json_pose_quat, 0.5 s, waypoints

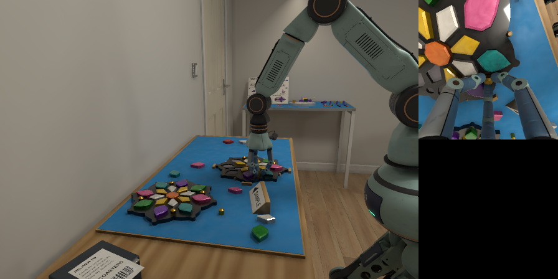R 411 -76 43, -1 0 -100, -39 92 0, 13, tips 0 -14 147, 12 7 147, -12 7 147. Base. Camera 349 897 433, 24 -93 -26, -97 -24 -3
{"arm": {"position": [0.411, -0.076, 0.043], "rotation": [0.004, 0.198, -0.980, 0.000], "gripper": 0.013, "thumb": [0.000, -0.014, 0.147], "index": [0.012, 0.007, 0.147], "middle": [-0.012, 0.007, 0.147]}, "base": [0.000, 0.000, 0.000]}

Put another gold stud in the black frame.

{"arm": {"position": [0.412, -0.075, 0.039], "gripper": 0.000, "thumb": [0.000, -0.012, 0.147], "index": [0.009, 0.005, 0.146], "middle": [-0.010, 0.006, 0.145]}}
